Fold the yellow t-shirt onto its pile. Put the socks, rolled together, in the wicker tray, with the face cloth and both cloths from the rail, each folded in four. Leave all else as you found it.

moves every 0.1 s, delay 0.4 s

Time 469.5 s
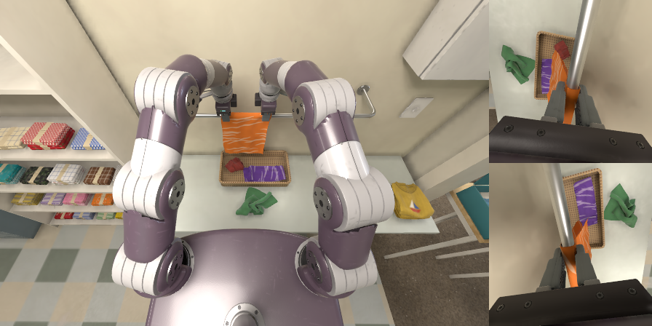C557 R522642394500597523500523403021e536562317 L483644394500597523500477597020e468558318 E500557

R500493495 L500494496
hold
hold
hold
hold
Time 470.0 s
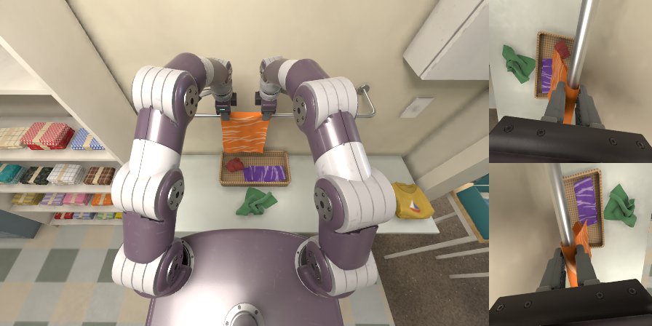C557 R522640394500597523500523403021e536560315 L483642393500597523500477597020e468557317 E500557

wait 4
R500497497 L500496497
R500496497
R500494496 L500495497
L500495497
R500495496500500500497 L500494497
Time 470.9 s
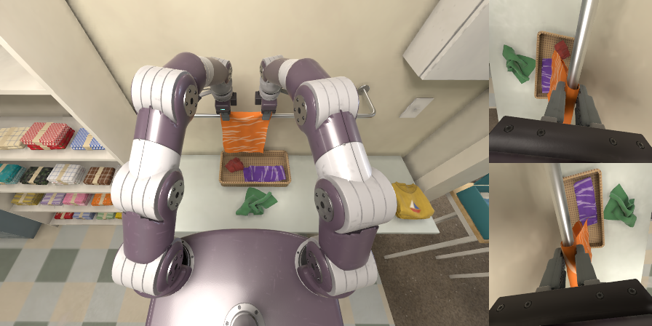C557 R522640394500597523500523403021e536560315 L483642393500597523500477597020e468557317 E500557

R501496497500500500497 L500495497
R501498497499500500497 L500496497
R500498498499500500497 L500496497
R500498498500500500497 L500496497500500500497
R500497497500500500497 L500497497500500500497
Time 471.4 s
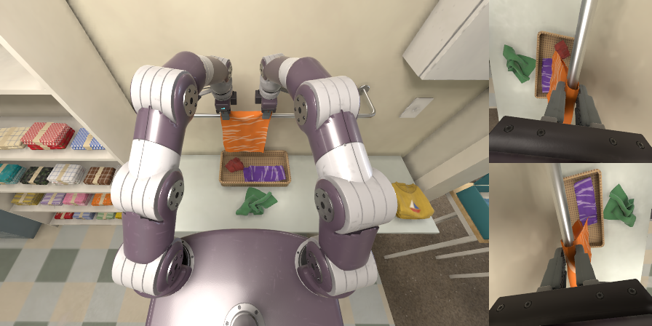C557 R522638394500597523500523403018e536559315 L483641393500597523500477597020e468556317 E500557

R500497497500500500497 L500498498500500500497
R500497499 L500499498500500500497
R500497499500500500497 L500498498500500500497
R500497498 L500498498499500500497
R500496498 L500498498499500500497
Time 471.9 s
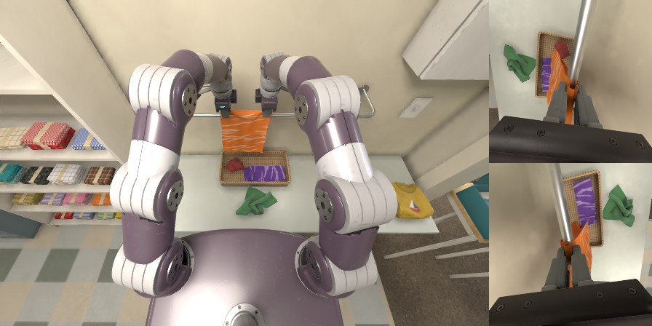C557 R522637394500597523500523403011e536559316 L483639393500597523500477597017e468555317 E500557

L500497498
R500497498 L500497498500500500497
R500497498 L500496498
R500495497 L500496497
R500494497 L500495497
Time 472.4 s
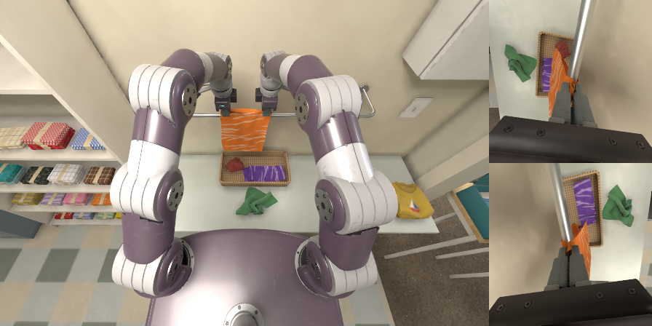C557 R522636393500597522500522403007e536559315 L483638393500597522500478597008e468555317 E500557

R500493497 L500493497
R500493498 L500492498501500500506
R500495498 L500495498
hold
hold
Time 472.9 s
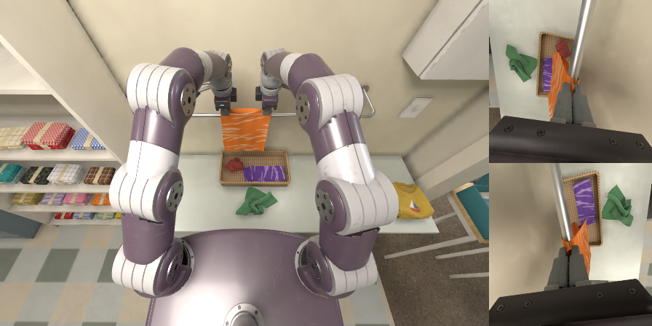C557 R522634393500597522500522403007e536558314 L483637392500598522500478598006e468554316 E500557

hold
hold
hold
hold
hold
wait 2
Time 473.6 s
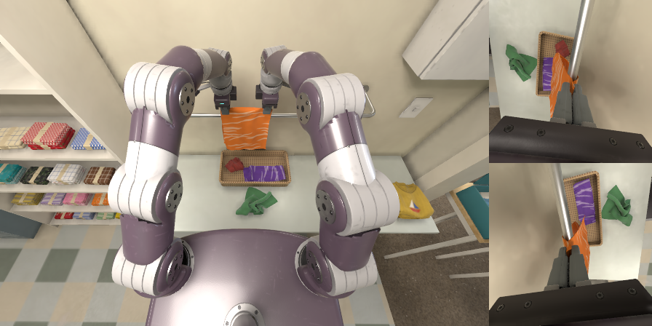C557 R522633393500597522500522403007e536557314 L483635392500597523500477597006e468554315 E500557

R500492499504500500497 L500491499504500500504
R500485499508500500500e501487487 L500484500508500500500
R500481498510500500500e502484483 L500480498510500500500
R500480496511500500500e502486483 L500480497510499500500
R500481497510500500497e502488482 L499480497510500500500
R500481497510500500500e502488483 L499480498510500500500
R500480498510500500500 L500479499510500500500
R500479497510500500504 L500479498510500500500
